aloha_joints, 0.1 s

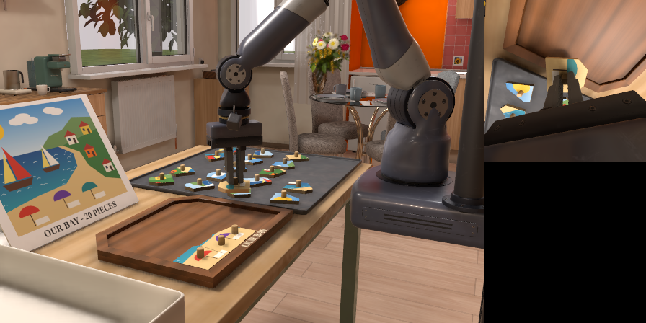R joints -34 35 98 0 48 80, 398 228 82, 0 -1 -100, 71 70 -1, 11. Torso joints 505. Base. Camera -79 1138 376, 44 -87 -24, -89 -45 0
[-0.596, 0.605, 1.714, -0.008, 0.830, 1.393, 0.10, 0.505, 0.000, 0.000, 0.000]

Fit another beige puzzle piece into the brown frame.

[-0.748, 0.604, 1.723, 0.001, 0.823, 1.787, 0.00, 0.505, 0.000, 0.000, 0.000]
